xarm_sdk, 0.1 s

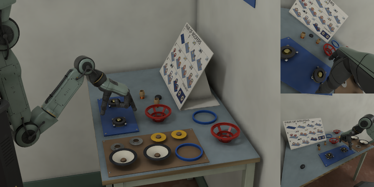R 423 -243 73, -2 -1 -100, 57 -82 0, 83, tips 19 -13 147, 20 125 148, 8 53 90, -13 48 80. Base. Camera -947 -1022 999, 79 39 -48, 42 -91 -5
arm.set_servo_cartesian([423.0, -243.2, 72.6, -179.8, 1.2, 34.7])
arm.set_gripper_position(611)
arm.move_thumb(19.3, -12.9, 147.4)
arm.move_index(19.8, 125.1, 148.4)
arm.move_middle(7.7, 52.8, 90.0)
arm.move_ring(-13.4, 48.4, 79.9)
base.move(0.0, 0.0, 0.0)

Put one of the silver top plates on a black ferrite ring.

arm.set_servo_cartesian([421.4, -245.8, 72.5, -179.8, 1.2, 34.2])
arm.set_gripper_position(577)
arm.move_thumb(19.3, -6.9, 148.5)
arm.move_index(19.8, 123.1, 148.4)
arm.move_middle(7.7, 53.0, 89.4)
arm.move_ring(-13.4, 48.3, 79.5)
base.move(0.3, 0.0, 0.0)
